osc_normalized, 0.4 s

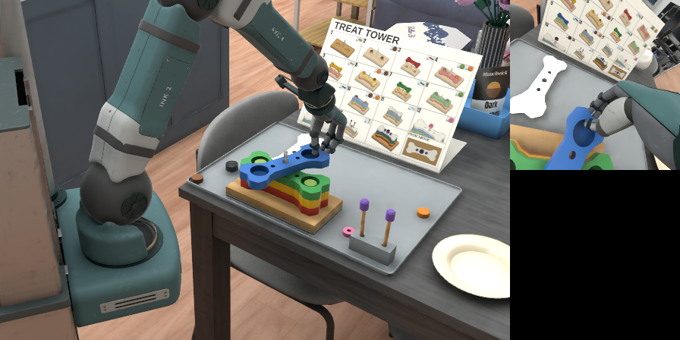R 541 218 113, -19 5 -98, 96 22 -18, 8, tips 16 36 124, 24 59 125, 7 59 125. Base. Camera -29 -864 834, 30 79 -54, 94 -35 2

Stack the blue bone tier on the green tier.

[0.000, 0.000, 0.000, 0.000, 0.000, 0.000, 0.67, -0.021, -0.149, 0.048, 0.009, 0.093, 0.022, 0.006, 0.077, 0.021, 0.000, 0.000, 0.000]
